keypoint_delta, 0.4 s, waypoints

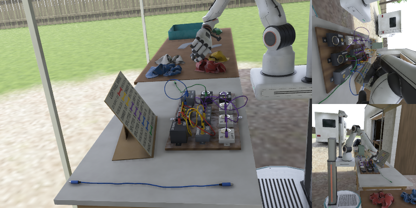R 161 478 1859, -69 71 -14, 19 -2 -98, 11, tips 24 44 155, 25 89 157, 9 62 105, -14 57 94, -30 55 85. Base. Camera 687, -4 36 93, 99 11 0

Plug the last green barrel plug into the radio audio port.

R473495502535524547511521557t499501500i500499500m500500500r500501500l500500500 B500500500
